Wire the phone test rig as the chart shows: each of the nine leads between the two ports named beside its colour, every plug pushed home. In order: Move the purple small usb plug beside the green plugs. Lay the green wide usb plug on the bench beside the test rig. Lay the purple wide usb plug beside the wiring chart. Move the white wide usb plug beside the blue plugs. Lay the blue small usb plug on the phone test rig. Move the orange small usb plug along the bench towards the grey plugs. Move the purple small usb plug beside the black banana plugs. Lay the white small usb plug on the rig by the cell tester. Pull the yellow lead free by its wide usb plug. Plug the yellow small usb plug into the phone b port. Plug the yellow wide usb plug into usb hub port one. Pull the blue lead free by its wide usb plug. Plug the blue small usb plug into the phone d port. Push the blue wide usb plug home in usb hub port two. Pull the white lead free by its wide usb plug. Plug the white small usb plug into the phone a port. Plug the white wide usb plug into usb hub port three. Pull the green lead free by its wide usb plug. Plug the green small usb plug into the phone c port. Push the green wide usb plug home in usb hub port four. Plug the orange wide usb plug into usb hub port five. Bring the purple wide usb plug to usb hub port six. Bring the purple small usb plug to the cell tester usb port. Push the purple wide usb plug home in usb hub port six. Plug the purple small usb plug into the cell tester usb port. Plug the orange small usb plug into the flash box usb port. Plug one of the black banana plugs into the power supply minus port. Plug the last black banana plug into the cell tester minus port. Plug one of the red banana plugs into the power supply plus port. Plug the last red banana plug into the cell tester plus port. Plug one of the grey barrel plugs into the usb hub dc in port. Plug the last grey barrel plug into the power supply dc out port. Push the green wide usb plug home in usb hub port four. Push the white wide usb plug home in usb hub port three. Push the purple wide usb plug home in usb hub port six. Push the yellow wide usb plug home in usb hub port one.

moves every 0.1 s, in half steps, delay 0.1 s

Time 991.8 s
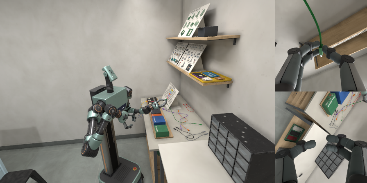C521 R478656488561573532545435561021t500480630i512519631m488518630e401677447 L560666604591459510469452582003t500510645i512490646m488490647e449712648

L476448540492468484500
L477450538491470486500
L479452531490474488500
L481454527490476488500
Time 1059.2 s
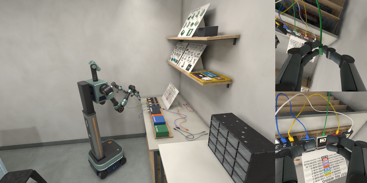C521 R492707716540587528485476596021t500481630i512519631m488519631e423710663 L438702779577563495481530593003t500510645i512490646m488490647e346713739

hold
hold
hold
hold
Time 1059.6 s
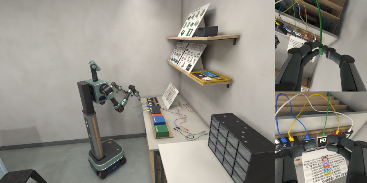C521 R492707716540587528485476596021t500481630i512519631m488519631e423710663 L438702779577563495481530593003t500510645i512490646m488490647e346713739

L496498498
B500498496
B498491486
L500498497 B496481471
R502500493 B494470456
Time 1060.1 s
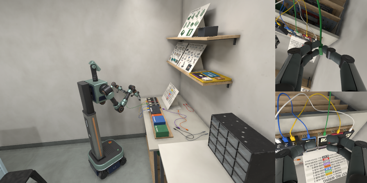C521 R492706713541587527486476596021t500481630i512519631m488519631e423710661 L439702777577563493483531594003t500510645i512490646m488490647e348714738

B493463444
B491456433
B490453427
B489451425
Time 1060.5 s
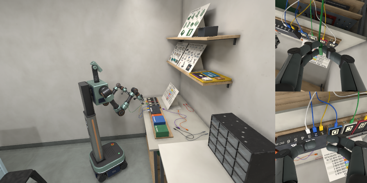C521 R505707677544587521501476597021t500481630i512519631m488519631e428710636 L462702748575563482497531595003t500510645i512490646m488490647e365713724

B489454429
B490457433
B492462440
B494470453
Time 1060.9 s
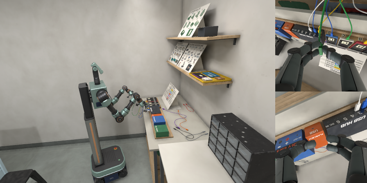C521 R511707625548587512521476595021t500481630i512519631m488519631e428710602 L485702703569564466518530594003t500510645i512490646m488490647e385714701

B496480467
B498489482
hold
hold
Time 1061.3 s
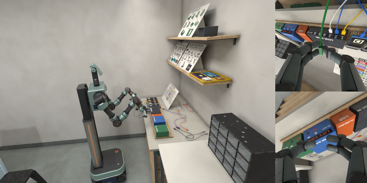C521 R510707599549587507531475592021t500481630i512519631m488519631e425710586 L492702680566564459527530591003t500510645i512490646m488490647e393714689

hold
hold
hold
hold
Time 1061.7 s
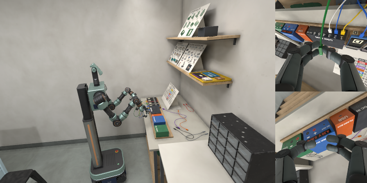C521 R510707600549587506531476592021t500481630i512519631m488519631e425710586 L492702681566563459527531591003t500510645i512490646m488490647e393713689

hold
hold
hold
hold
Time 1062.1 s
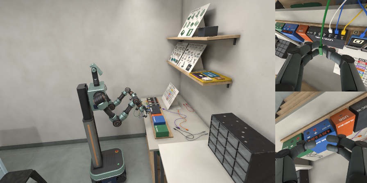C521 R510707600549587506531476592021t500481630i512519631m488519631e425710586 L492702681566563459527530591003t500510645i512490646m488490647e393713689

R498494507504498499500 L495506525512494505500
R496488517509496498500 L491514552526488509500
R497484521512496498500 L490516566533484512500
R495486522510494499500 L490514566531482513500i500511495m500513494
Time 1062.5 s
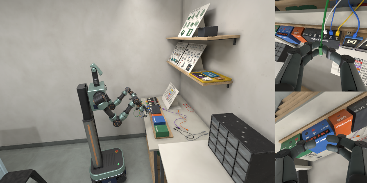C521 R510706602549587509530473592021t500481630i512519631m488519631e425710586 L491704686565569468523523595003t500510645i512490646m488490647e393713690

R495486519510494499500 L489512569531482513500
R495486519512494498500 L487512568531482513500t500484493i500512495m500515494
R495484519512496498500 L484512571533480514500t500486493i500511495m500513494
R494484521509496498500 L482508569531480513500t500484493i500512495m500514494
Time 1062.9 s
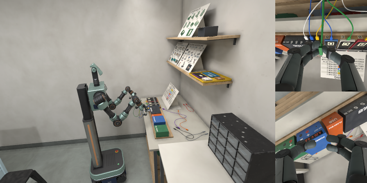C521 R510703606549585518526466590021t500481630i512519631m488519631e426710586 L489707701561579493509502600003t500510645i512490646m488490647e395713691

R494484521509494498500 L481506571531480513500t500483491i500514494m500516493
R493484519510494499500 L479504572531480513500t500482491
R493484519512494498500 L476502572530480514500
R493484519512494498500 L475502570531480516500
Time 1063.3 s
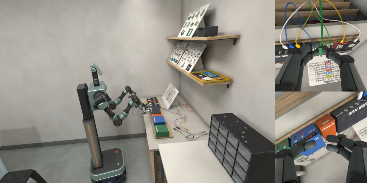C521 R509700611549583525523460589021t500481630i512519631m488519631e426709586 L485709717552583519496481598002t500509645i512490646m488490647e397712691

R493484519510494499500 L473502567531482516500
R491482518510494499500 L471498566530482514500
R490482519510494499500 L470496567530480514500t500484492i500512495m500515493
R490484519510494499500 L470496564531480516500t500486493i500511495m500513494
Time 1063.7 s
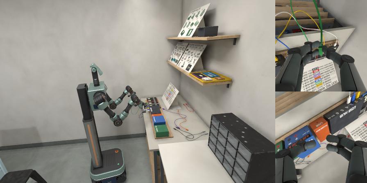C521 R508697615548581534519453586021t500481630i512519631m488519631e427709586 L480710732539582543487459590002t500509645i512490646m488490647e397712693

R490484519510494499500 L469494560530482517500t500485493i500512495m500515494
R491482518510494499500 L468492555530482517500t500483491i500514494m500516493
R490482519510492499500 L468488555530482517500t500484492i500512495m500515493
R488482517510492499500 L468488552530484517500t500486493i500511495m500513494
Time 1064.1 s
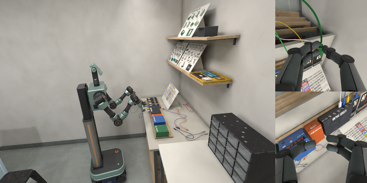C521 R506694619547578541515447583021t500481630i512519631m488519631e428709586 L473709746522574564481439577002t500509645i512490646m488490647e397712694

R488482517510494499500 L470486548530484517500t500487494i500510496m500512495
R488480517510494499500 L469486547533484517500
R486480517510492499500 L469486544533484517500
R486480517510492499500 L469486541531484518500
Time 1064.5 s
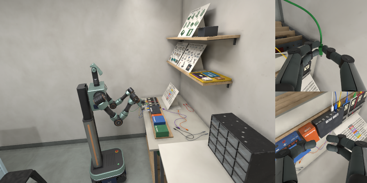C521 R504690624545575549511441580021t500481630i512519631m488519631e428708586 L467706757506560580482422560003t500509645i512490646m488490647e397712695

R486482517510494499500 L474484537531486518500
R487482516508494501500 L477484532530488517500
R491488510506494501500 L484488518519492510500
hold
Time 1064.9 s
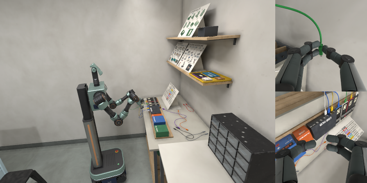C521 R501687627542571556507436576021t500481630i512519631m488519631e429708587 L461703765490540591488409539003t500509645i512490646m488490647e396712696

L497496500503500500500
L499498498
hold
hold
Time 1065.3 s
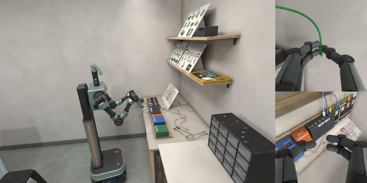C521 R501686628542571557506435576021t500481630i512519631m488519631e429708586 L460702766489537592489407536003t500509645i512490646m488490647e396712696

hold
hold
R499500498 L500498500
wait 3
B500498496
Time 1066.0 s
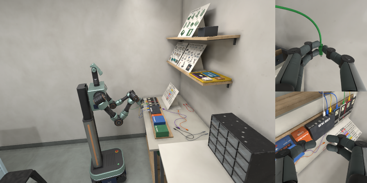C521 R501686628541571557506435576021t500481630i512519631m488519631e429708586 L461702766489537592489407536003t500509645i512490646m488490647e396712696

B499491486
B497480471
B495469456
B494461443
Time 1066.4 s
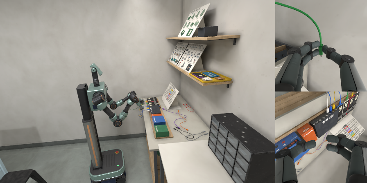C521 R501686616545571554510436576021t500481630i512519631m488519631e428708580 L469703757494537593491407537003t500509645i512490646m488490647e399712691

B493455434
B492451428
B491450426
B491452428
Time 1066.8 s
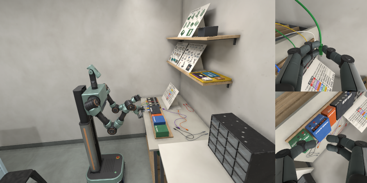C521 R497686568554571545525435572021t500481630i512519631m488519631e419708550 L493702713512537592499407537003t500509645i512490646m488490647e411712665

B492456435
B494462444
B495471456
B497481470
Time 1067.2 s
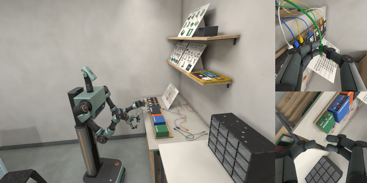C521 R484686526562570535537435566021t500481630i512519631m488519631e403708521 L506701668529536589505407536003t500509645i512490646m488490647e417712636

B499491485
hold
hold
hold
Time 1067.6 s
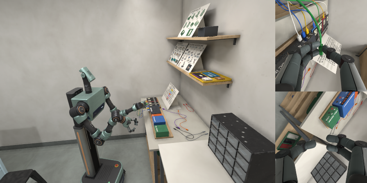C521 R480686518563571532540435565021t500481630i512519631m488519631e398708515 L508702660532537587507407537003t500509645i512490646m488490647e419712628

hold
hold
hold
hold
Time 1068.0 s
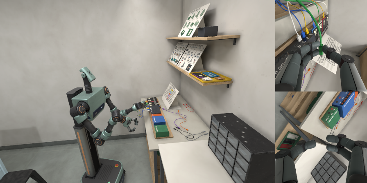C521 R480686518563571532540435565021t500481630i512519631m488519631e398708515 L508702660532537587507407537003t500509645i512490646m488490647e419712628

hold
hold
L495532507508492504500
L492568515519486507500
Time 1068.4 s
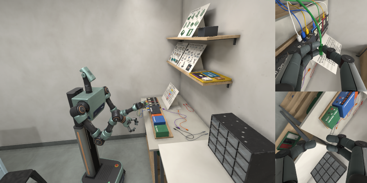C521 R481686519563571532540435565021t500481630i512519631m488519631e398708514 L508702660532536588507407536003t500509645i512490646m488490647e419712628

L488586517526486509500
L487584516526488509500
L489572512521492506500
L494564508514496504500
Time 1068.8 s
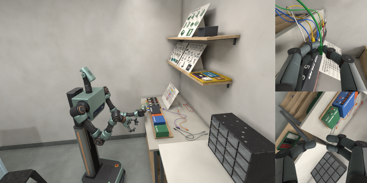C521 R481686519563571532540435565021t500481630i512519631m488519631e398708514 L506720664520522595510403520003t500509645i512490646m488490647e417713628

L505552503507498502500
L511542501
L508522501t500486493i500511495m500513494
L501506502t500487494i500510496m500512495
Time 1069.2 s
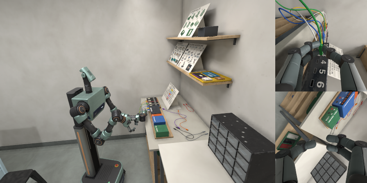C521 R481686519563571532540435565021t500481630i512519631m488519631e398708514 L507730665519517597511402515003t500509645i512490646m488490647e419712628

hold
hold
hold
L513504500500502503500
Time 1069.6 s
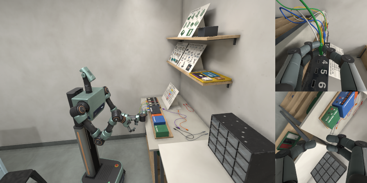C521 R480686519563571532540435565021t500481630i512519631m488519631e398708514 L507731665519517597511402515003t500509645i512490646m488490647e419712628

L524508501
L528508500499502506500
L526508500499504506500
L516504500
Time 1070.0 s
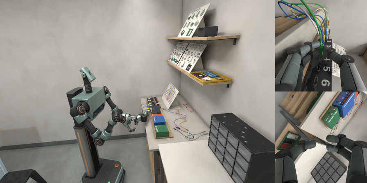C521 R481686519563571532540435565021t500481630i512519631m488519631e398708514 L512732665520518596515402515003t500509645i512490646m488490647e423710627

hold
hold
hold
L500500500
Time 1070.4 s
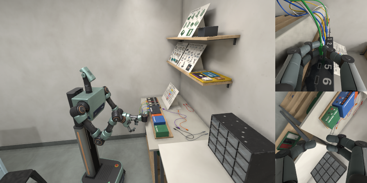C521 R480686519563571532540435565021t500481630i512519631m488519631e398708514 L514733665521518596515402515003t500509645i512490646m488490647e425709627

L503500500501500502500
L506498501
L506496501
L508496501496500501500
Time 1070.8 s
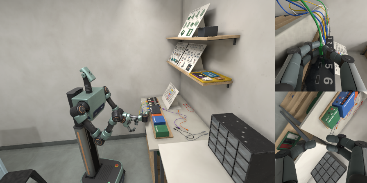C521 R481686519563571532540435565021t500481630i512519631m488519631e398708514 L515733665520518596516402515003t500509645i512490646m488490647e426708627

L510496499493500501500
L510498499502500499500t500486493i500511495m500513494
L510502499512502498500t500484492i500513494m500515493
L507500499507502499500t500483491i500514494m500516493
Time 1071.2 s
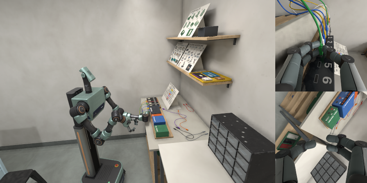C521 R480686519563571532540435565021t500481630i512519631m488519631e398708514 L516733665520518596516402515003t500509645i512490646m488490647e428707627

L503498500497502500500t500482491i500515494
L503496500494502499500
hold
L503498500
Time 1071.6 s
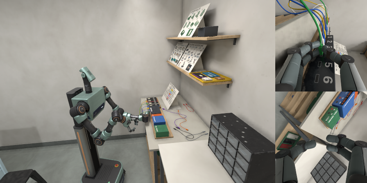C521 R480686519563571532540435565021t500481630i512519631m488519631e398708514 L516733665520518596516402515002t500509645i512490646m488490647e428707627

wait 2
L500498500t500488494i500510496m500511495
Lt500499498i500502498m500502497
L499498498494500499500t500506500i500496500m500496499
L499496498492502499500t500507500i500495500m500495499
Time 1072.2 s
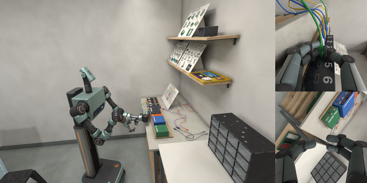C521 R481686519563571532540435565021t500481630i512519631m488519631e398708514 L516733665521518596516402515004t500511645i512489646m488489647e428708627

L497496503492504496500t500506501i500495500m500495500
L494498505496508493500t500503501m500497501
L494498505499510490500i500499500
L494498505501508492500m500500501
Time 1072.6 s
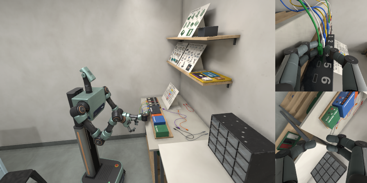C521 R481686519563571532540435565021t500481630i512519631m488519631e398708514 L516733665525522594514403519016t500517646i512484646m488484647e425709628

L495498504501506494500t500499500m500501500
hold
hold
hold
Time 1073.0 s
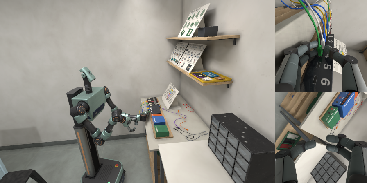C521 R481686519563571532540435565021t500481630i512519631m488519631e398708514 L515733666529521593511402518015t500516646i512484646m488484647e421711630

L498498501502504499500t500495500i500504501m500506500
L497498503504506499500
L496500501506506501500t500495500i500505500m500506500
L500498500506502501500t500495500i500506499m500501499
Lt500499500i500506500
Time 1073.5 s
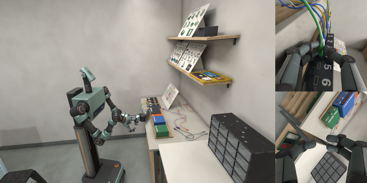C521 R481686519563571532540435565021t500481630i512519631m488519631e398708514 L515733666532518593512402515007t500512646i512488647m488488648e420712630

Lt500496498i500503499m500505498
L502498499501496502500t500489495i500509496m500512496
L502496499500494503500t500482491i500514493m500516494
L502496499t500480490i500515493m500517493
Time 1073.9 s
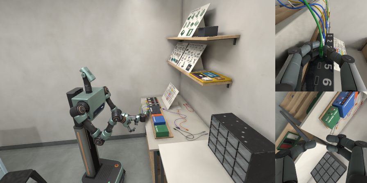C521 R480686519563571532540435565021t500481630i512519631m488519631e398708514 L515734666531517594512402514004t500511646i512490647m488490647e421711630

L502496499500498500500
hold
hold
L507500499503496500500
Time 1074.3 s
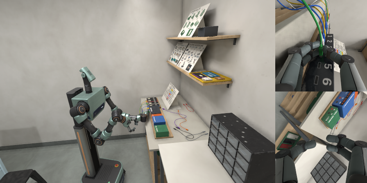C521 R480686519563571532540435565021t500481630i512519631m488519631e398708514 L516733666529517594513402514002t500510645i512490647m488490647e422710629

L513500497504494499500
L516498497500496500500
L517496499
L517498502502500499500
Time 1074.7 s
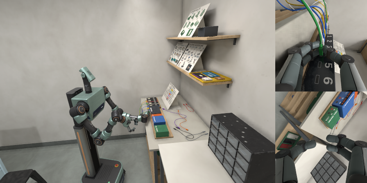C521 R480686519563571532540435565021t500481630i512519631m488519631e398708514 L516734666525516596512402513002t500510645i512490647m488490647e426709628

L518500500507502499500
L517500502504502499500
L517500502499502498500
hold
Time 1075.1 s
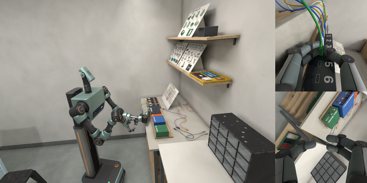C521 R480686518563570532540435565021t500481630i512519631m488519631e398708514 L517733665524513596513401510002t500510645i512491646m488491647e428708627

L517500502497502497500
hold
L517500502
hold
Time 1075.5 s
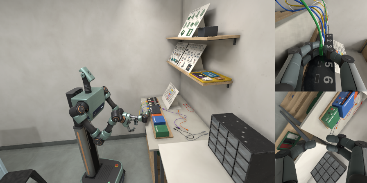C521 R480686519563570532540435565021t500481630i512519631m488519631e398708514 L517733665525515596514402512002t500510645i512491646m488491647e427708627

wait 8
L508500501
L500500500t500485492i500511495m500513494
L498498501495500497500t500495496i500504497m500504497
L500498500490500498500t500504500i500496500m500496500
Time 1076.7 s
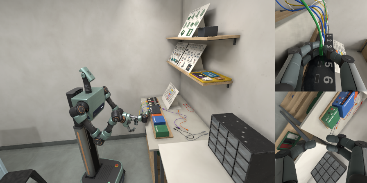C521 R480686519563571532540435565021t500481630i512519631m488519631e398708514 L517733665525515596513402512002t500510645i512491646m488491647e426708628

L498496501492502496500t500506500i500494500m500494500
L497496500495504497500t500506501i500494501m500494500
L494498499497506497500m500494500
L494500499497504497500t500501500i500499500m500494500
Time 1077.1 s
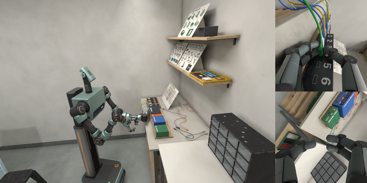C521 R481686519563571532540435565021t500481630i512519631m488519631e398708514 L517733666527519594512402517012t500515645i512486646m488488646e424710629

hold
Lm500495501
L498498501
Lm500498501
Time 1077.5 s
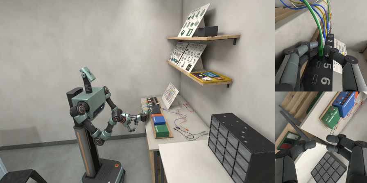C521 R480686519563571532540435565021t500481630i512519631m488519631e398708514 L516733666529520594511402518015t500516645i512485646m488483646e422710629

Lm500499501
Lm500500501
hold
L497498503m500501500
Lm500502499
L498498501
Lm500502499
hold
L498498501502504499500t500496500i500505500m500505500
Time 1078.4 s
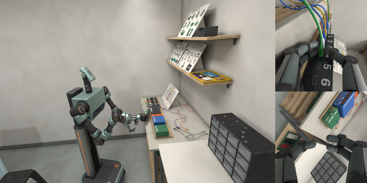C521 R481686519563571532540435565021t500481630i512519631m488519631e398708514 L516733666528520594511402518015t500516645i512485646m488483647e422710629

L498498501502506499500
L498498501503506500500t500496500i500505500m500505500
L498500501506504501500t500496500i500505500m500505500
L500500500506500501500t500496500i500505500m500505500
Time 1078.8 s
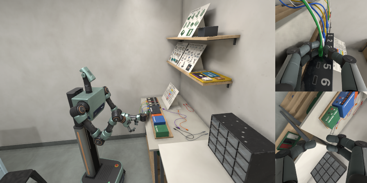C521 R480686519563571532540435565021t500481630i512519631m488519631e398708514 L516733666532519593511402516007t500513645i512489647m488488647e421711630

Lt500501500i500505500m500500499
L500496500500500500500t500495498i500504498m500504498
Lt500487495i500510496m500510496
L500496500500498500500t500481491i500514493m500516494
